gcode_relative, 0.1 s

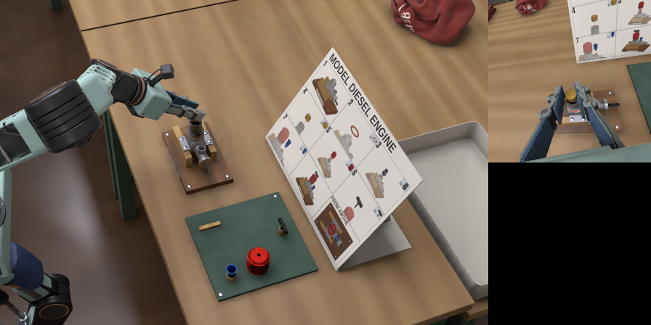R 517 234 168, 69 26 -67, 35 -94 0, 22. Base. Camera 366 -933 1382, 15 63 -76, 98 -18 5

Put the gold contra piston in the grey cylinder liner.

G91 G1 X-0.1 Y0.0 Z-2.4 A0.0 B0.0 C0.0 S17.0
